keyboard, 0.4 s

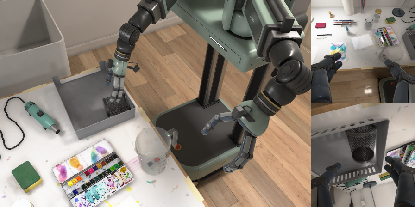R -175 782 774, -34 90 -29, 36 -16 -92, 103, tips 0 -61 145, 12 59 147, -12 59 147. L 161 593 385, -59 77 -24, -38 0 93, 101, tips 0 60 146, 12 -59 147, -12 -58 147. Camera 902, 0 74 67, 100 0 0

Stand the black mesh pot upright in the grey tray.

R> d2 f7 w2
